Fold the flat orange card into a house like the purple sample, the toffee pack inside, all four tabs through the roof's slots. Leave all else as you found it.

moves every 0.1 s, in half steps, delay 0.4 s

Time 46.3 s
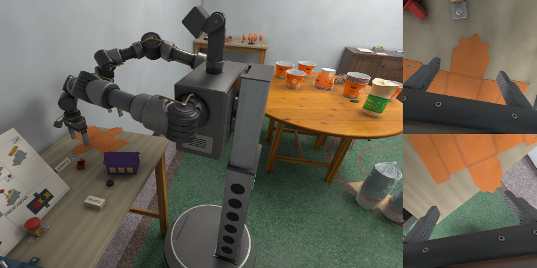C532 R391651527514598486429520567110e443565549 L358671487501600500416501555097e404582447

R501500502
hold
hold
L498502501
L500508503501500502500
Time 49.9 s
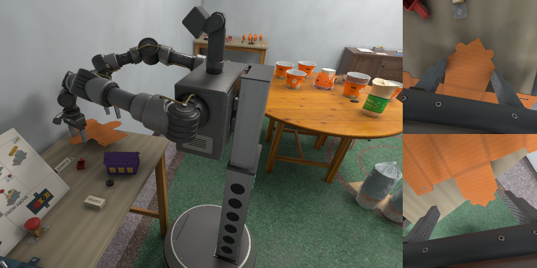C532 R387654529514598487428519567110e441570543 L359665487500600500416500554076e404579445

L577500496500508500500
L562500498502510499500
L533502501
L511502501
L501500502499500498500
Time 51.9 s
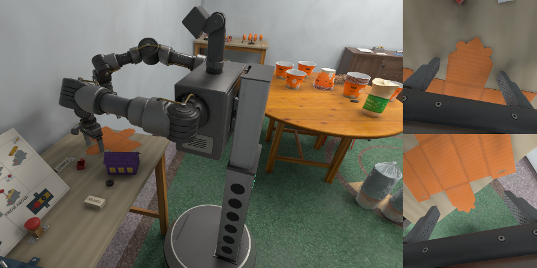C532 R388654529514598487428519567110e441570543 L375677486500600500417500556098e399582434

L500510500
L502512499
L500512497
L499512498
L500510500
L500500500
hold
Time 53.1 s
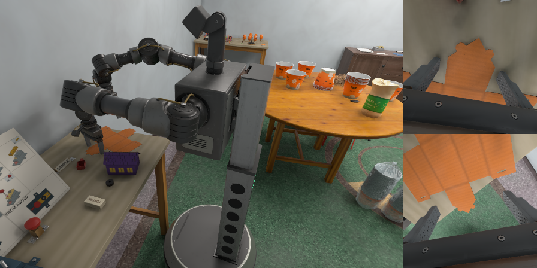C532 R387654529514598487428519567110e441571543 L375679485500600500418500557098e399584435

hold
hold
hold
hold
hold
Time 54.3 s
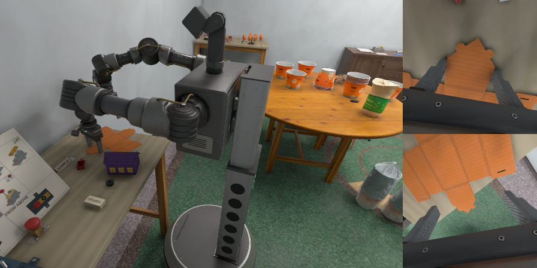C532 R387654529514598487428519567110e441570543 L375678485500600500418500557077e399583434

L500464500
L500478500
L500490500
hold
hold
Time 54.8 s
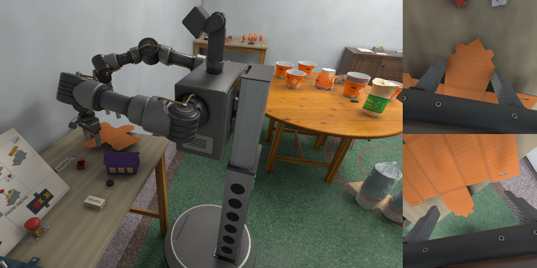C532 R388654529514598487428519567110e441570543 L375668485500600500418500557077e399576433

L523500501500504500500
L545500503500508500500
L559500504500510500500
L556500504500512500500
L532500506500514500500
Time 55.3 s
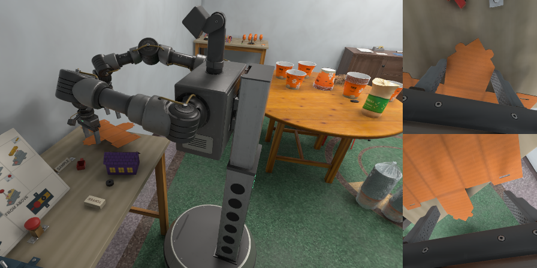C532 R388654529514598487428519567110e441570543 L375665485500600500418500557077e399575433

L509500508500514500500
L498500507499510498500
hold
L500500500
hold
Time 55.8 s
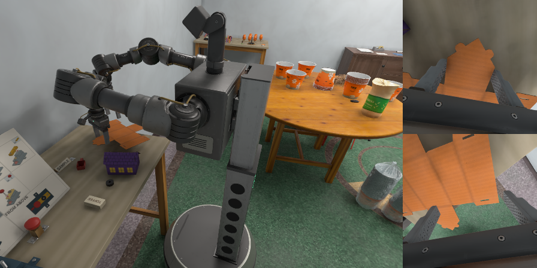C532 R388654529514598487428519567110e441570543 L386665487499600500424500565077e399574431

hold
hold
R497522503
R497544503 L500500500
R503562497
R509562489
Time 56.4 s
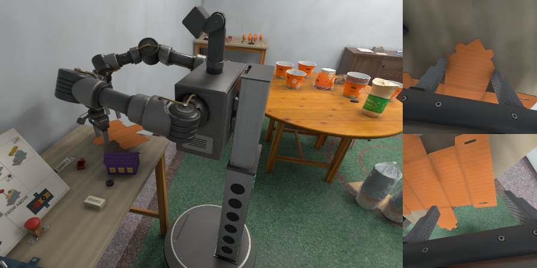C532 R388654529514598487428519567110e441570543 L386665487500600500426500568077e399574432

R515546487
R517522485
R512494489
R507476496
R507464499
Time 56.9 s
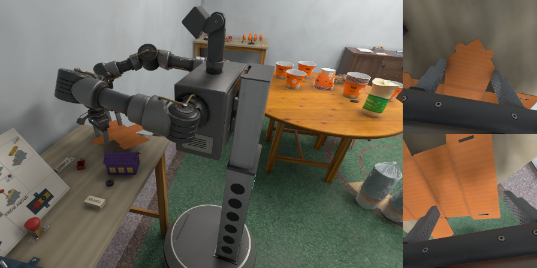C532 R388666528515598487428520567110e440578544 L385665487500600500426500568077e399574432

R509456498
R515446492
R522440489
R528440481
R533442477
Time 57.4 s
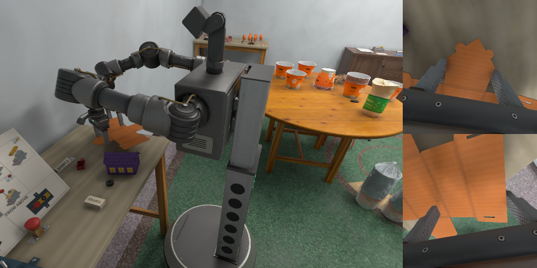C532 R391663526514598487428519567110e441576547 L386665487500600499427501568077e399574432

R536448474
R539452471e519458518
R536462471e519460515
R533468474e517460507
R519466486e513464499
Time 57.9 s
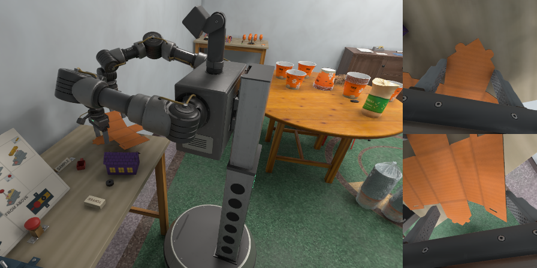C532 R398647522514598487428519567110e445563553 L386665487500600500427500568077e399574432

R508458493
R506458495
R515468487
R533484468501500502500
R551506449503498503500
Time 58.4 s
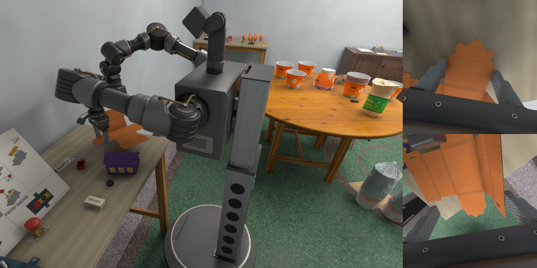C532 R404639517514598487428519567110e448555555 L386665487500600500427500568077e399574432

R560532442508498509500
R558554441513500515500
R552566444517500520500e482520470
R547574445520500523500
R544574448521500524500
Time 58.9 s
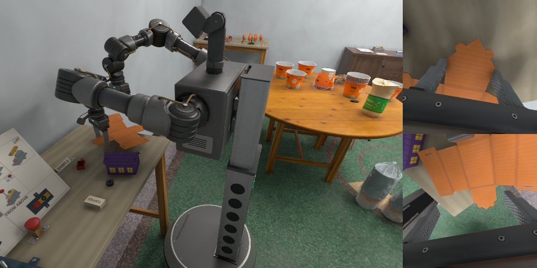C532 R412635510512599489427517566110e450551556 L386665487500600500426500568077e399574432

R544572450520500523500
R534564462516500518500
R520560477512500514500
R500556497507500508500
R488552513
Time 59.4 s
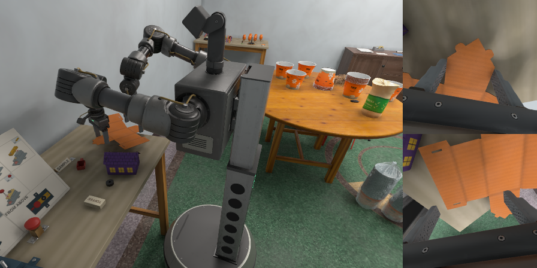C532 R425654495492599507427490567110e444559543 L386665487500600500426500568077e399574432

R482536519e495522507
R483516517500500500500
R489492509
R497476505
R500464506
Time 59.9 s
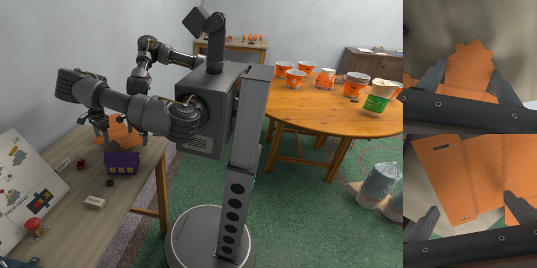C532 R426667493486598513428481566110e441567536 L386665487500600500426500568077e399574432

R498456510
R492448515
R486440520e519450518
R480438526e526436514
R474442531e529436515
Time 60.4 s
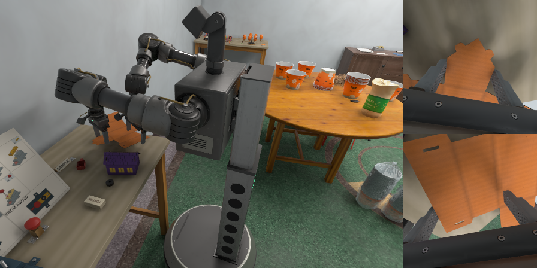C532 R424662496486598512428481566110e442563539 L385665487500600500426500567077e399574432

R469448535
R467452535
R467462535
R471470531
R489468523
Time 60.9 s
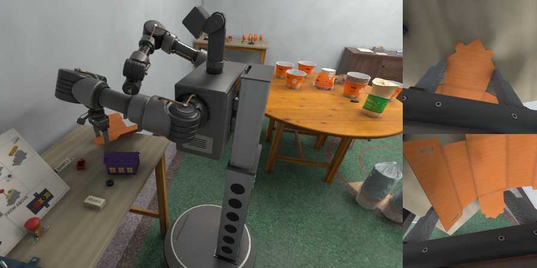C532 R420648502486598513428481566110e447551542 L386665487500600499426500567077e399574432

R507462517500500500494
R524468524 L500500500501502502500
R532482539500500500478
R542506559e526492563
R548528573496500501480e529508584
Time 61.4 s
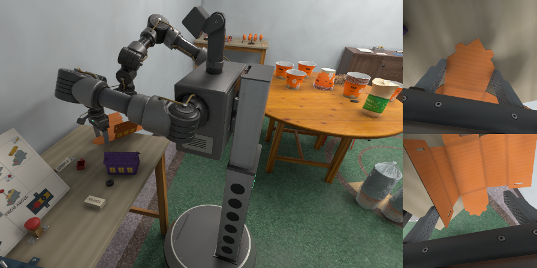C532 R414639509486598512428481566110e451546548 L386665487500600499426501567077e399574432

R545554572486498502500e530536607
R538574565476498503477
R530586556470498505500
R525592550467498505481
R520588541468498506500
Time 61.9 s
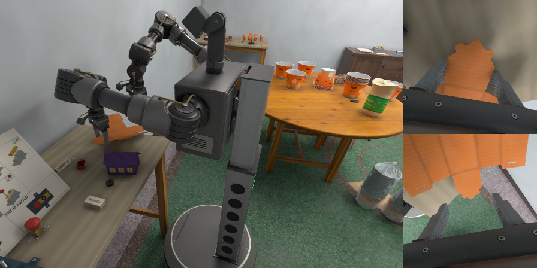C532 R423639522485598510428482567070e457543561 L385665487500600500427500568077e399574432

R516582534473498505500e553592584 L502498499
R505574514483498505500
R492568497491500502500
R487558485497500500500
R487546485
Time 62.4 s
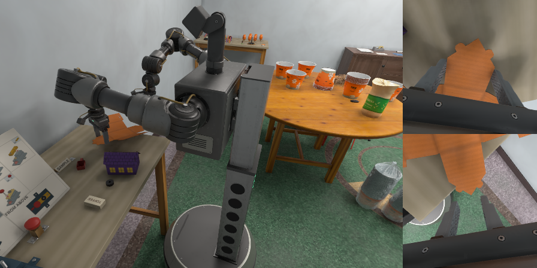C532 R430661535481597484427497568037e467565592 L385665487500600500427500568077e399574432

R492526491
R497510497
hold
hold
hold
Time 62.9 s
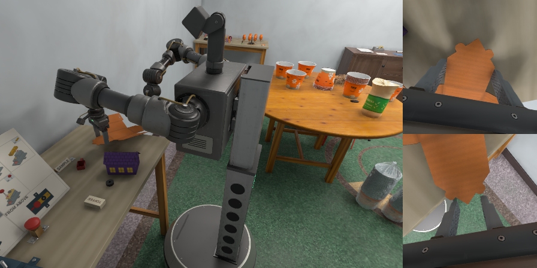C532 R428677534481596479426500568037e468581596 L385665487500600500427500568077e399574431

R495498494
R494496490
R495490491 L500500500
R496484495 L500502500
R499482498 L500506500
R500484500503500497500 L501510502
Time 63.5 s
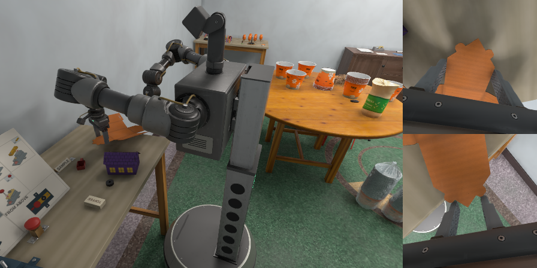C532 R427677533480596478426500568037e467581595 L386665487500600500427500568077e399574431

R500484500505500496500 L501518502e501506507
R497482497508500493500 L501526502
R495482494509500492500 L501532502
R491484489511500491500 L501536502
R491492489511500491500e469474458 L500536500498500501500
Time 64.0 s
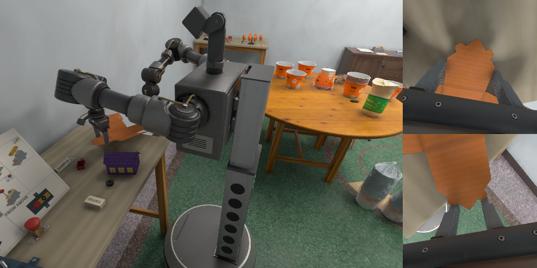C532 R427673532481596479426500568037e467578595 L385666487500600500427500568077e399575432

R489496488511500491500 L500534500495500504500
R491498489511500491500 L501524502489500509500
R488494486511500491500 L503514500483500515500
R485486483509500492500 L501502502479500518500
R482478479 L501494502479500521500
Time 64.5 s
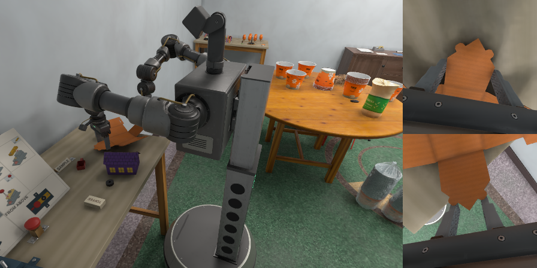C532 R426670531488598487426500568037e461572587 L385674487499600499427500568077e399579433

R478474474 L501490502482500519500e530482559
R474474470497500503500 L501492502483500515500e532476554
R467476465489500509500 L501494502488500511500
R462482459482500519500
R460494458476500524500
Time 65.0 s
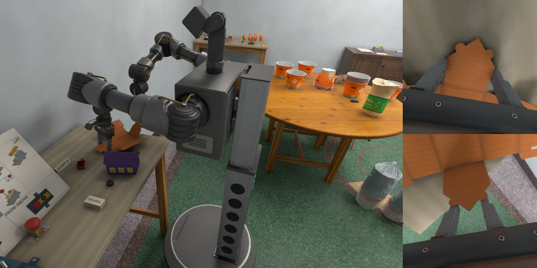C532 R422667527495600494426500568037e454568577 L386677487487598486427500568077e403580445

R462504456473500524500
R464516459474500522500
R464524462477500523500e504548520
R467530465486500515500
R472534468
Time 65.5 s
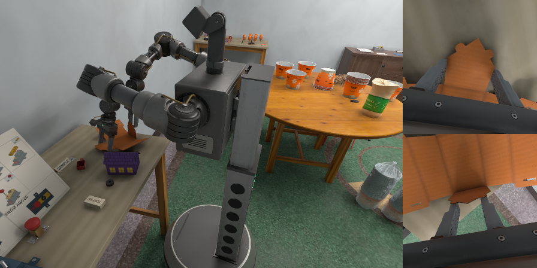C532 R414662518484597484426500568037e454569577 L386676488479595478427500568077e408577453

R478538474498500501500
R484536482
R491530489
R495522494 L500500500498500501500
R497516497
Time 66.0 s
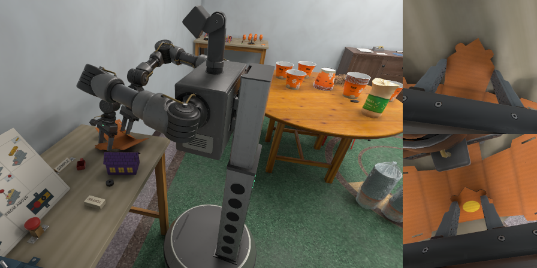C532 R405669508471591469426500568037e452581578 L386676488479595478427500568077e408577453

R499510498 L502498499
L503496500503500497500
L503490503506500495500
L505486506509500492500
R499504498 L507480508511500491500
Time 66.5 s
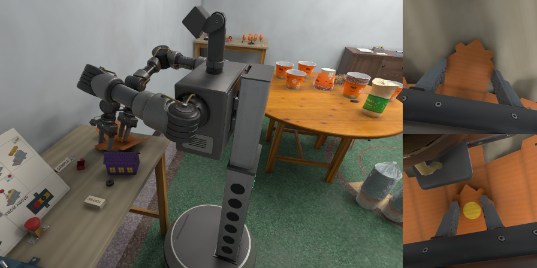C532 R403676506471591469426500568037e451586576 L386676488479595477427500568077e408577453

L509478511514500488500
L511478512514500488500
L511482512514500488500
L511484512512500489500
L508488509509500492500
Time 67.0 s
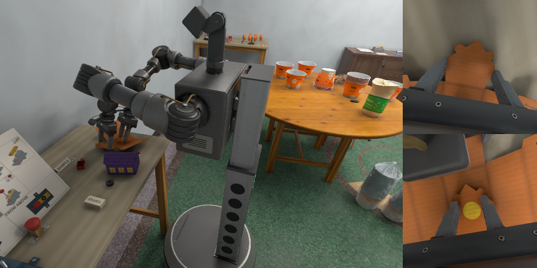C532 R403676506471591469426500567037e451586576 L387674488483597482426500568077e406575449

L507492508508500493515
hold
hold
hold
L497500497
